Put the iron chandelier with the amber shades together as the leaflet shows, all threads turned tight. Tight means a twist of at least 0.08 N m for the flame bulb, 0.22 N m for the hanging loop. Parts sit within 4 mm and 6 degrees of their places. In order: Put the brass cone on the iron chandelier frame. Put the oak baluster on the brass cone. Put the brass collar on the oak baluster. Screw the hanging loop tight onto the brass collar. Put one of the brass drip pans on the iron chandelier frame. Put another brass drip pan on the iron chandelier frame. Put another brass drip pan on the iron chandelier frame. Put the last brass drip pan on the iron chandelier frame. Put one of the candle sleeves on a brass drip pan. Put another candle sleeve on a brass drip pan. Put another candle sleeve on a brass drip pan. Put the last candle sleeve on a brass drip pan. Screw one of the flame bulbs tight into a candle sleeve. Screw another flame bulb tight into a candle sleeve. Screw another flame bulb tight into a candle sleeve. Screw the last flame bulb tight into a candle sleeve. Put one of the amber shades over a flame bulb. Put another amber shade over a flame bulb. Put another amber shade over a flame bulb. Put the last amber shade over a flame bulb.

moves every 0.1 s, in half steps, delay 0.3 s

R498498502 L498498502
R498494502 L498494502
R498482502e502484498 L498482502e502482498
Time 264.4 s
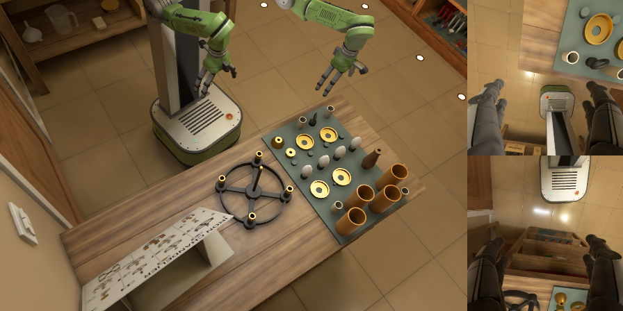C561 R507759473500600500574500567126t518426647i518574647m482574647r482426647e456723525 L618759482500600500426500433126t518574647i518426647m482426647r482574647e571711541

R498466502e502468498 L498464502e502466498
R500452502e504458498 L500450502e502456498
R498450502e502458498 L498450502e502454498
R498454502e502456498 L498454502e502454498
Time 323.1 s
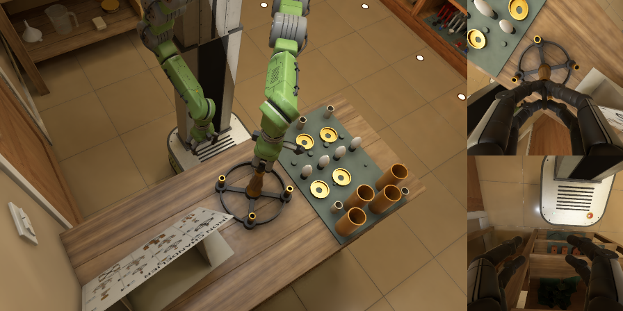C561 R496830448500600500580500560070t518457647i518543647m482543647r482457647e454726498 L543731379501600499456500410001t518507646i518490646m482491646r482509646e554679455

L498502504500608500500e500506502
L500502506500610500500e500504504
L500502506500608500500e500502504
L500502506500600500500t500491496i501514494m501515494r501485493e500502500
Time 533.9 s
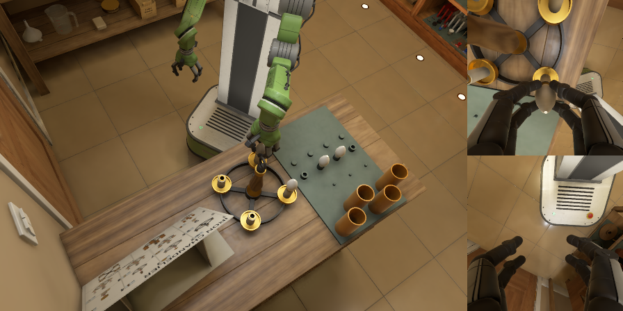C561 R475830542499600500592500461070t518457647i518543647m482543647r482457647e497726603 L546761407500600500438500578010t519513646i518487646m482488646r482514646e562724477

L502498502500606500500m500511496r500489496
L502498502500608500500
L502498502500608500500t499493497i500512495
L502498502500606500500
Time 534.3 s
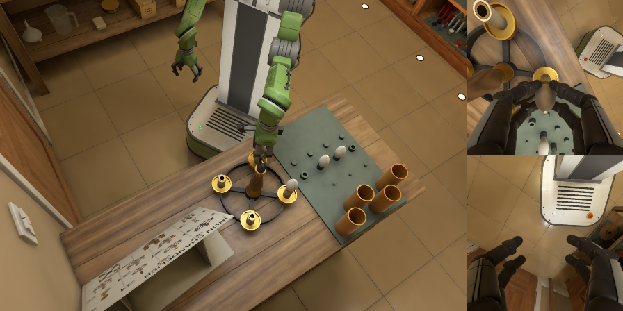C561 R475830542499600500592500461070t518457647i518543647m482543647r482457647e497726603 L546761407500600500512500599010t519513646i518487646m482488646r482513646e562723478

Re500500500 L502498502500606500500e500482504
L502498502500608500500
L502498502500608500500
L502498502500608500500
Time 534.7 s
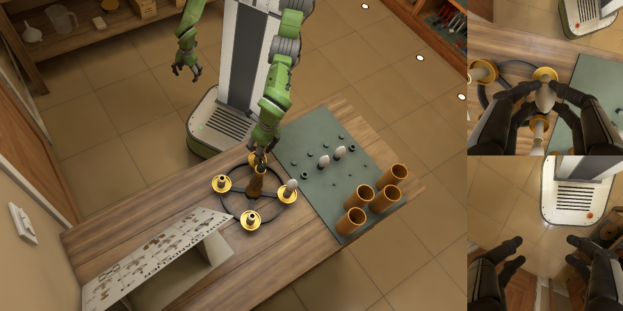C561 R475830542500600500592500461070t518457647i518543647m482543647r482457647e497726603 L546761407500600500573500568009t519512646i518487646m482488646r482512646e562721479

L502498502500608500500
L502498502500606500500
L502498502500606500500
L502498502498606500500
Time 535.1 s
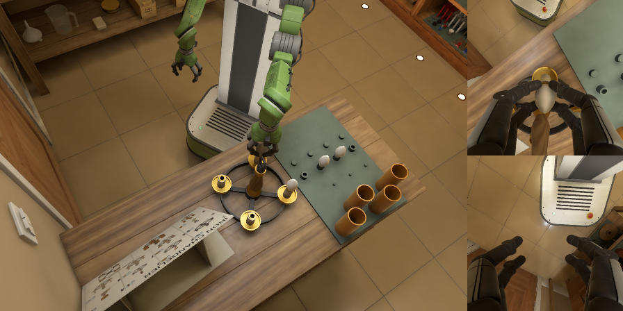C561 R475830542500600500592500461070t518457647i518543647m482543647r482457647e497726603 L546761407500600500599500484009t519512646i518487646m482488646r482512646e562718479

L502498502498608500500
L502498502500608500500
L502498502500606500500
L502498502500606500500
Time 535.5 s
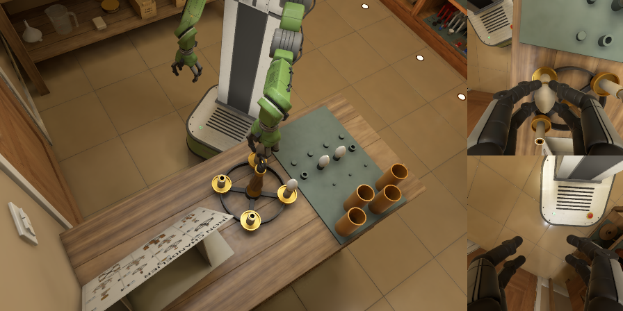C561 R475830542500600500592500461070t518457647i518543647m482543647r482457647e497726603 L546761407500600500558500418009t519512646i518487646m482488646r482512646e563715480

L502498502498608500500
L502498502498608500500
L502498502500602500500
L502498500500578500500
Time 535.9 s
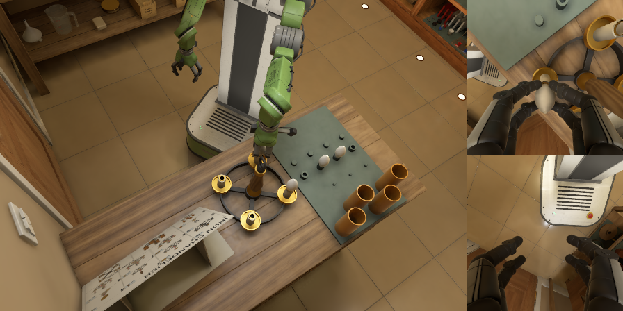C561 R475830542500600500592500461070t518457647i518543647m482543647r482457647e497726603 L546761407500600501482501402009t519512646i518487646m482488646r482512646e563713480

L502498500498554500500
L502496502498540500500t499494498i501510496m501509496r501490496
L502496502500536500500i501511496m501510496r501489496
L502498500500526500500i501511496m501509496r501488496
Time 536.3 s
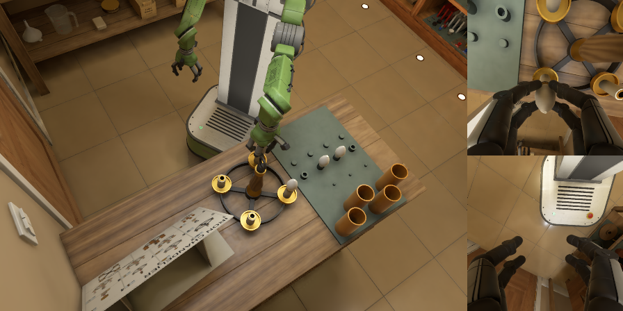C561 R475830542500600500592500461070t518457647i518543647m482543647r482457647e497726603 L546761407500600501422500438009t519512646i518487646m482488646r482513646e563710481

L500498500500518500500i501511495m501509496r501488495
L502496500500514500500t499493497
L502496500500512500500
L500496500498512500500
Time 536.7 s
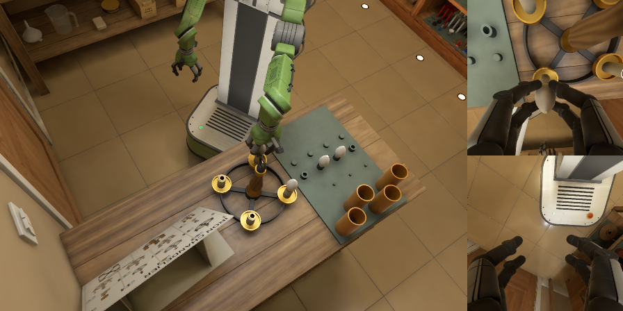C561 R475830542500600500592500461070t518457647i518543647m482543647r482457647e497726603 L546761407500600500408500460009t519512646i518487646m482489646r482513646e563709481

L500496500498514500500
L502496500500514500500
L502496500500514500500
L500496500500514500500
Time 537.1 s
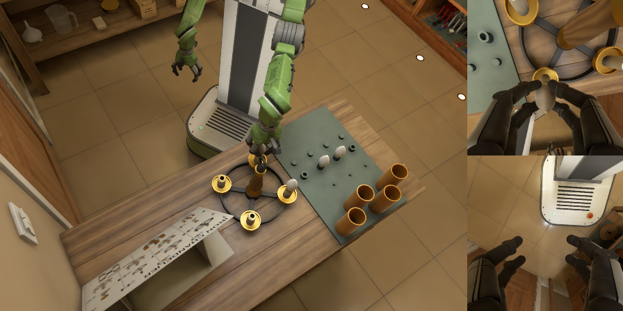C561 R475830542500600500592500461070t518457647i518543647m482543647r482457647e497726603 L546762407500600501405500467008t520511646i518487646m482490645r482513646e563709481

L500496500500514500500
L500496500500514500500
L502498502500496500500
hold
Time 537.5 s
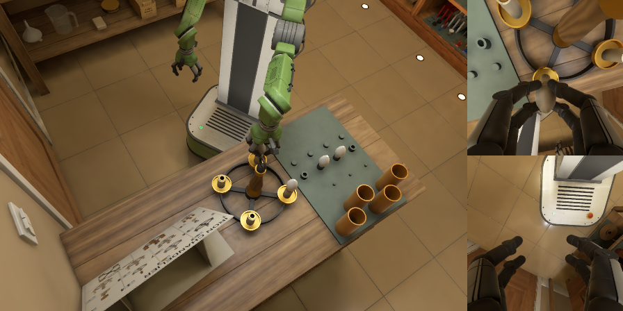C561 R475830542500600500592500461070t518457647i518543647m482543647r482457647e497726603 L546762407500600500403500478007t521510645i518487646m482491645r482512646e563708481

hold
hold
hold
Lt499497499i500509497m500505498r500491497
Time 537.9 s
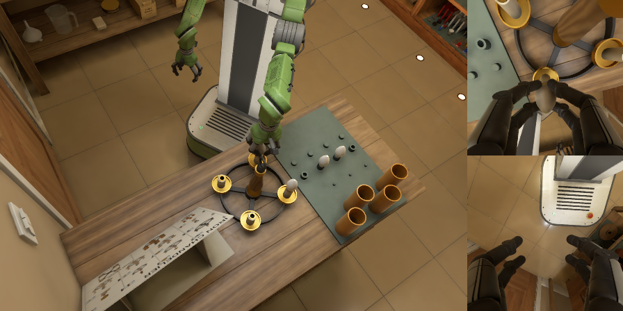C561 R475830542500600500592500461070t518457647i518543647m482543647r482457647e497726603 L546762407500600500403500477007t521510645i518487645m482492645r482512646e563708481

Lt499503500i500501499m500497500r500499499
Lt499510501i500493500m500488501r500508500
Lt498512502i500490501m500486502r500511501
Lt498513502i500489502m500486502r500511501
Lt498506501i500494501m500493501
Lt499502500i500498500r500502500
Lt500499500m500500499
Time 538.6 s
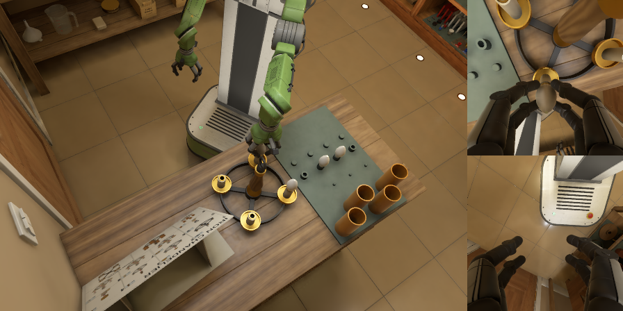C561 R475830542499600500592500461070t518457647i518543647m482543647r482457647e497726603 L547762407500600500403500478015t520516646i518484645m482486645r482516646e563708481

Lm500501500
L500500502
hold
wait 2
L500478502
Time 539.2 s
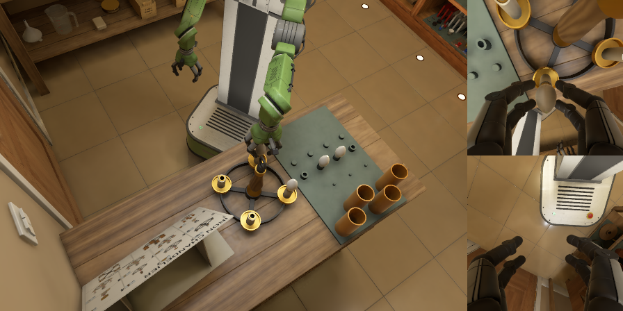C561 R475830542499600500592500461070t518457647i518543647m482543647r482457647e497726603 L547762407500600501402500478030t519523647i518477646m482477647r482524646e563708481

L504454502
L518434502
L538426501500498500500i500501500r500499500
L564436500500496500500
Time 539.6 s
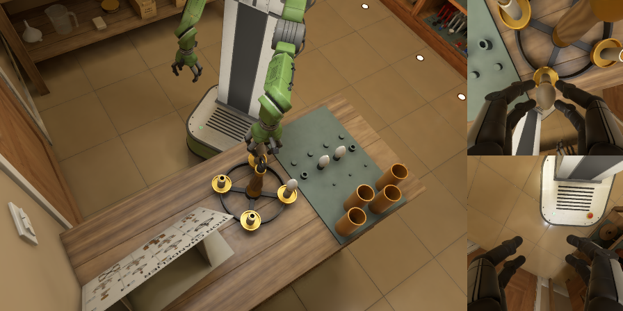C561 R475830542499600500592500461070t518457647i518543647m482543647r482457647e497726603 L547759407500600500402500478030t519523647i518477646m482477647r482524646e563708481

L586458500500494500500
L598484499502494500500
L600500497502494500500
L600512497500492498500
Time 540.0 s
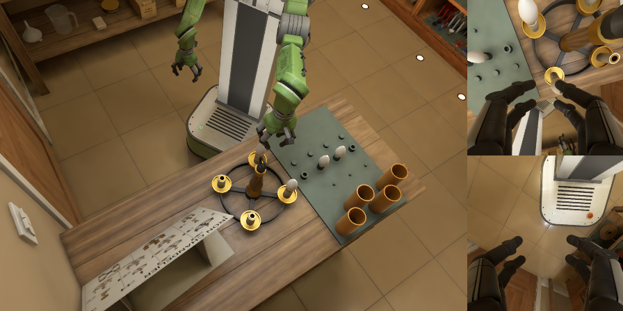C561 R475830542500600500592500461070t518457647i518543647m482543647r482457647e497726603 L557745407500600499403500476030t519523647i518477646m482477647r482523646e565701481

L598520499500492498500
L596524500500494498500
L596528500498494498500
L590536500498494500500
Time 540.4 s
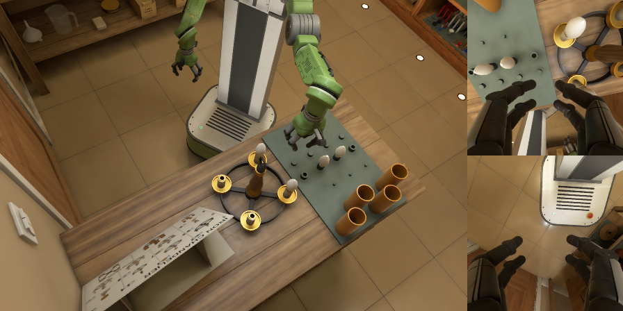C561 R475830542499600500592500461070t518457647i518543647m482543647r482457647e497726603 L578746406499600500404500471029t519523647i518478646m482477647r482523646e572700481

L582542500500494500500
L556544501
L530540501
L510522502
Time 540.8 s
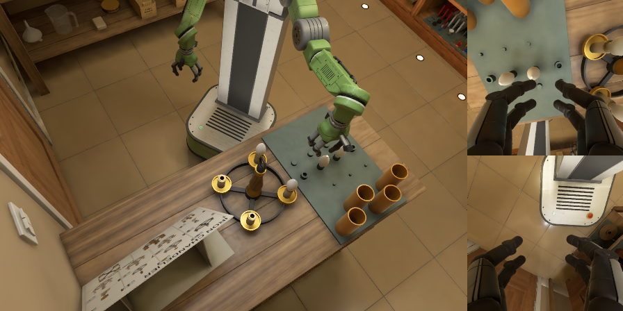C561 R475830542500600500592500461070t518457647i518543647m482543647r482457647e497726603 L596752406499600500406499467029t519523647i518478646m482477647r482523646e579702480

L500506502498500498500
hold
hold
hold
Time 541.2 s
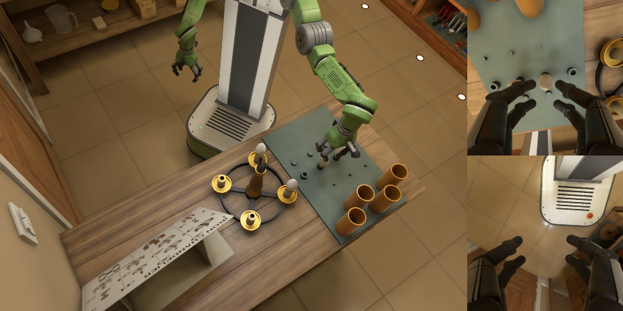C561 R475830542499600500592501461070t518457647i518543647m482543647r482457647e497726603 L605760406499600500406499466029t519523647i518478646m482477647r482523646e583705479

hold
L500514500
L500532500
L498546500
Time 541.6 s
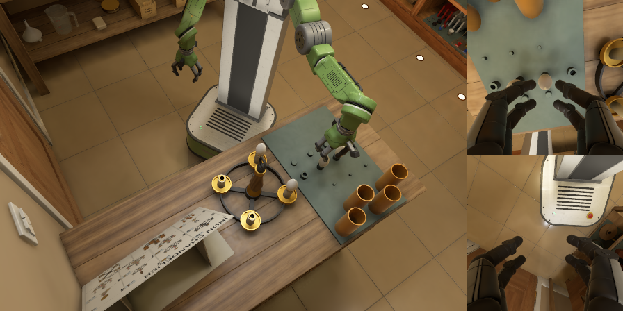C561 R475830542499600500592501461070t518457647i518543647m482543647r482457647e497726603 L604760406500600500406500466029t519523647i518478646m482477647r482523646e582705479

L498552500498500498500
L500548502
L500538504t500496500i500502500m500503500r500498500
L498522504t500494500i500504500m500505500r500495500
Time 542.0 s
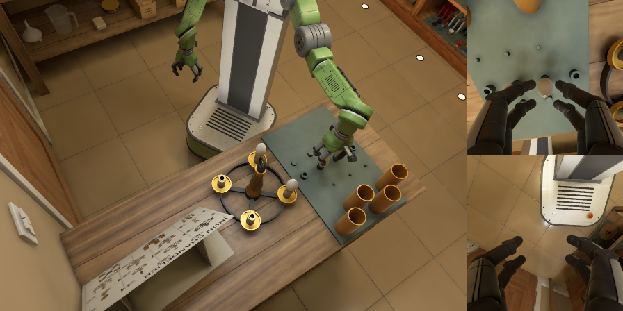C561 R475830542499600500592501461070t518457647i518543647m482543647r482457647e497726603 L604766405500600500406500466029t519523647i518478646m482477647r482523646e582708479

L498508502t500494500i500504500m500506500
Lt500494500i500504500m500506500r500495500
L500498502t500494500i500504500m500506500r500495500
Lt500494499i500504500m500506499r500495500
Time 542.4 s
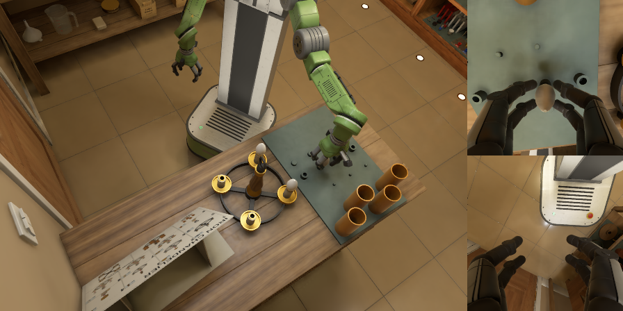C561 R475830542499600500592501461070t518457647i518543647m482543647r482457647e497726603 L604775405500600500406500466023t519519647i518480646m482481647r482520646e582711479

Lt500499499i500504500m500501499r500495500
Li500504500r500501500
Lt499499500i500501500m500502500r500499500
Lt499495499i500505498m500508498r500494498
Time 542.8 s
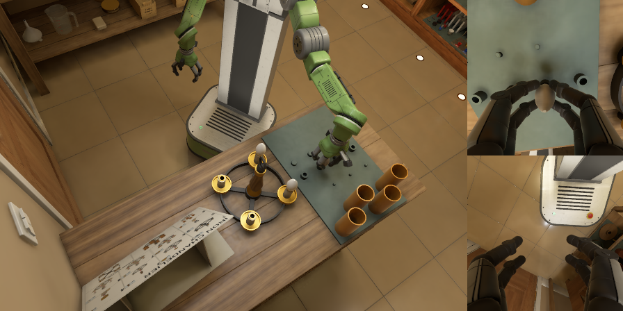C561 R475830542499600500592501461070t518457647i518543647m482543647r482457647e497726603 L604775405500600500406500466012t519513647i518484646m482485647r482516647e582711480

Lt500492497i500508496m500511496r500490496
Lt500494498i500506498m500509497r500492497
Li500505498
L498498502
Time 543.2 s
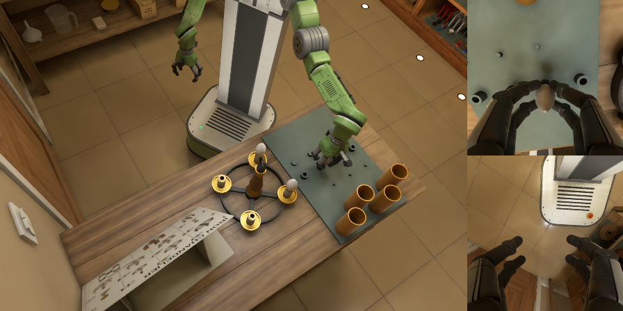C561 R475830542499600500592501461070t518457647i518543647m482543647r482457647e497726603 L604775405500600500406500466011t519513647i518486646m482485647r482515647e582711480

hold
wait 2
L498476502
L496450502
L484426506500496500500
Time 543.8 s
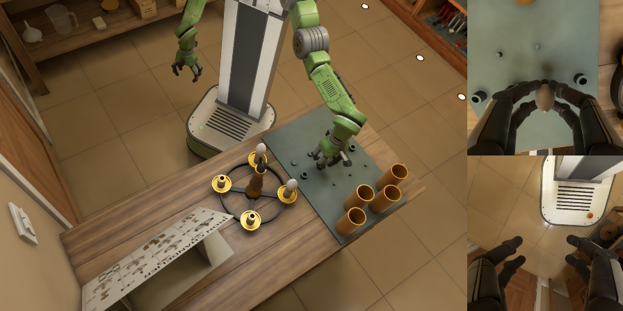C561 R475830542499600500592501461070t518457647i518543647m482543647r482457647e497726603 L604775405500600500406500466009t519512647i518487646m482486647r482514646e582711480

L466414513500490500500t499495498i500507498m500510497r500491497
L446416517502478500500t499494497i500508497m500511496r500490496
L434426518502468502500
L428438516502464502500
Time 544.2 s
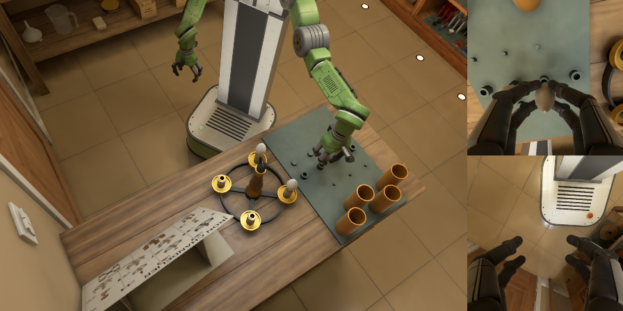C561 R475830542499600500592501461070t518457647i518543647m482543647r482457647e497726603 L604768406500600499406500466009t519512647i518487646m482486647r482514646e581708480

L426450514502462500500
L424458512502462500500t500494498
L424462508502464502500
L426466504502464502500
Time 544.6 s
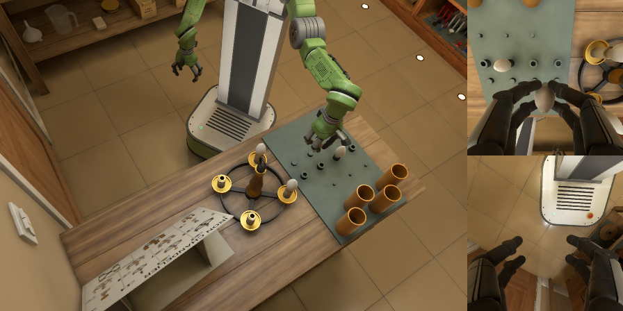C561 R475830542499600500592501461070t518457647i518543647m482543647r482457647e497726603 L590750409500600499416500446008t519511646i518487646m482486647r482514646e577704484

Re500500500 L426470502500462502500e478476497
L428472498500462500500e478472493
L428472496500464500500e476478485
Re500500498 L428476490500464502500e475480481
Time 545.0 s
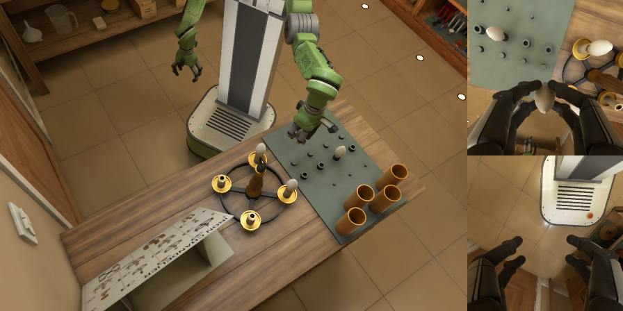C561 R475830542499600500592501461070t518457647i518543647m482543647r482457647e497726603 L574742410500600500433500425008t519511646i518487646m482486647r482514646e572702484

L428480488500462502500e475480477
Re500502500 L430480484500462500500e473476475
L431484480500464500500e471480471
L431490476500464502500e471484467
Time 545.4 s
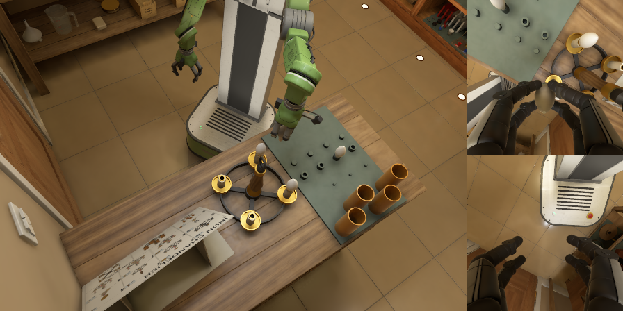C561 R475830542499600500592500461070t518457647i518543647m482543647r482457647e497725603 L558737409501600500457500410008t519511646i518487646m482486647r482514646e567697482

L433494474498464502500e471486465
L435498470498464500500
L437504468498462502500
L439512464498462502500
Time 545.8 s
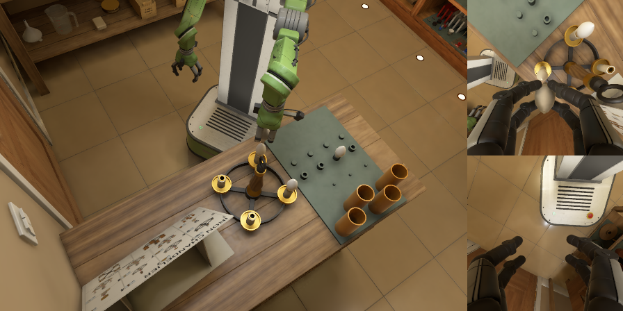C561 R475830542499600500592501461070t518457647i518543647m482543647r482457647e497726603 L543734404501600501483501401008t519511646i518487646m482486647r482514646e560692475

L441520459498464502500
L443530457498464500500
L445542455498464500500
L449558455498464502500
